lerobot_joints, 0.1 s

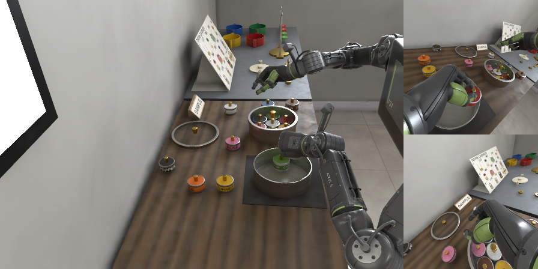R joints 18 66 -22 139 16 -89 134, 466 -327 191, 71 27 -65, 36 -93 0, 14, tips 15 27 124, 15 67 125, 6 44 75, -10 40 67, -21 39 59. L joints 47 37 -70 131 34 -50 91, 344 -69 129, -21 -73 -65, -96 28 0, 2, tips 15 -34 124, 16 -57 125, 6 -45 63, -10 -43 56, -22 -42 51. Torso joints 462. Base. Camera 466 875 778, 15 -83 -54, -99 -13 -7
{"right_j1.pos": 18.4, "right_j2.pos": 66.2, "right_j3.pos": -22.5, "right_j4.pos": 138.8, "right_j5.pos": 15.7, "right_j6.pos": -88.5, "right_j7.pos": 134.0, "right_grip.pos": 14, "right_thumb_x.pos": 15.1, "right_thumb_y.pos": 26.5, "right_thumb_z.pos": 124.0, "right_index_x.pos": 15.5, "right_index_y.pos": 66.9, "right_index_z.pos": 124.9, "right_middle_x.pos": 6.3, "right_middle_y.pos": 43.6, "right_middle_z.pos": 74.6, "right_ring_x.pos": -9.9, "right_ring_y.pos": 39.9, "right_ring_z.pos": 66.5, "right_little_x.pos": -21.3, "right_little_y.pos": 39.2, "right_little_z.pos": 59.2, "left_j1.pos": 46.8, "left_j2.pos": 37.1, "left_j3.pos": -70.2, "left_j4.pos": 130.7, "left_j5.pos": 33.9, "left_j6.pos": -50.0, "left_j7.pos": 90.6, "left_grip.pos": 2, "left_thumb_x.pos": 14.8, "left_thumb_y.pos": -34.5, "left_thumb_z.pos": 124.2, "left_index_x.pos": 16.4, "left_index_y.pos": -56.8, "left_index_z.pos": 125.4, "left_middle_x.pos": 6.4, "left_middle_y.pos": -45.2, "left_middle_z.pos": 63.2, "left_ring_x.pos": -10.0, "left_ring_y.pos": -43.3, "left_ring_z.pos": 55.7, "left_little_x.pos": -21.9, "left_little_y.pos": -41.8, "left_little_z.pos": 50.6, "t1.pos": 462.4, "forward.pos": 0.0, "left.pos": 0.0, "turn_left.pos": 0.0}

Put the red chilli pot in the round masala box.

{"right_j1.pos": 18.5, "right_j2.pos": 66.2, "right_j3.pos": -22.6, "right_j4.pos": 138.7, "right_j5.pos": 15.7, "right_j6.pos": -88.5, "right_j7.pos": 133.9, "right_grip.pos": 14, "right_thumb_x.pos": 15.2, "right_thumb_y.pos": 26.4, "right_thumb_z.pos": 124.0, "right_index_x.pos": 15.4, "right_index_y.pos": 67.1, "right_index_z.pos": 124.9, "right_middle_x.pos": 6.0, "right_middle_y.pos": 43.6, "right_middle_z.pos": 73.8, "right_ring_x.pos": -9.9, "right_ring_y.pos": 39.9, "right_ring_z.pos": 66.7, "right_little_x.pos": -20.9, "right_little_y.pos": 39.2, "right_little_z.pos": 59.5, "left_j1.pos": 46.7, "left_j2.pos": 37.7, "left_j3.pos": -70.8, "left_j4.pos": 131.0, "left_j5.pos": 34.8, "left_j6.pos": -48.9, "left_j7.pos": 89.3, "left_grip.pos": 0, "left_thumb_x.pos": 16.7, "left_thumb_y.pos": -47.4, "left_thumb_z.pos": 120.2, "left_index_x.pos": 18.3, "left_index_y.pos": -44.4, "left_index_z.pos": 121.1, "left_middle_x.pos": 6.3, "left_middle_y.pos": -45.2, "left_middle_z.pos": 63.0, "left_ring_x.pos": -10.1, "left_ring_y.pos": -43.5, "left_ring_z.pos": 55.5, "left_little_x.pos": -21.1, "left_little_y.pos": -41.0, "left_little_z.pos": 51.3, "t1.pos": 462.5, "forward.pos": 0.0, "left.pos": -0.2, "turn_left.pos": 0.0}
